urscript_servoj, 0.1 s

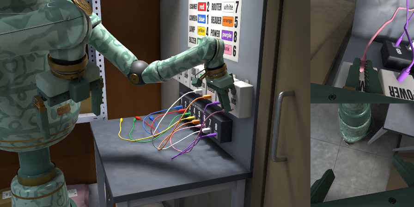R joints 75 59 -69 114 -114 116 -142, 358 -233 1165, -24 26 -93, 39 91 16, 110. L joints 43 12 -11 78 51 -130 91, 574 306 1053, 24 20 -95, -64 77 0, 10. Torso joints 482. Base. Camera 766 -740 1394, -38 88 -30, 92 39 -2
servoj([1.3074, 1.0340, -1.2119, 1.9859, -1.9861, 2.0246, -2.4774]) # right
rq_move(0) # right
servoj([0.7468, 0.2031, -0.1943, 1.3557, 0.8926, -2.2715, 1.5952]) # left
rq_move(231) # left
set_torso([0.482])
set_base([0.000, 0.000, 0.0000])

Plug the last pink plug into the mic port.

servoj([1.3086, 1.0303, -1.2132, 1.9820, -1.9872, 2.0260, -2.4780]) # right
servoj([0.7554, 0.2092, -0.1952, 1.3371, 0.8936, -2.2554, 1.5817]) # left
rq_move(255) # left
set_base([0.000, 0.000, -0.0003])
